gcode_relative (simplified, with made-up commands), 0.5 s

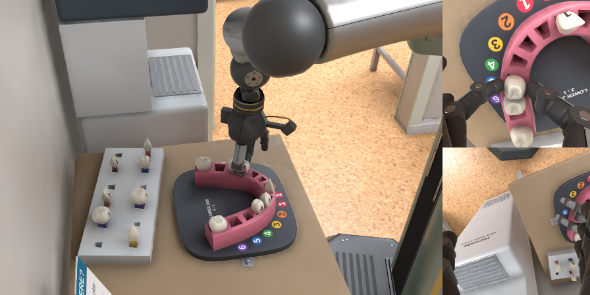R 337 -1 271, 0 0 -100, 0 100 0, 126, tips 0 -75 145, 23 74 147, 0 74 147, -23 74 147. L 407 187 73, 1 -1 -100, 22 98 -1, 20, tips 0 18 144, 23 -78 145, 0 -20 146, -23 -78 145. Camera 364 1017 790, 9 -77 -63, -99 -12 2

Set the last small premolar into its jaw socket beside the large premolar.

T1 G91 G1 X0.3 Y0.1 Z-0.1
T2 G91 G1 X9.2 Y-0.4 Z31.8 A-0.1 B0.1 C4.9 S35.6
T2 M100 (thumb) 0.0 9.8 0.7
T2 M100 (index) 0.0 -15.9 -8.9
T2 M100 (middle) 0.0 -7.2 0.4
T2 M100 (ring) 0.0 -17.5 -9.4
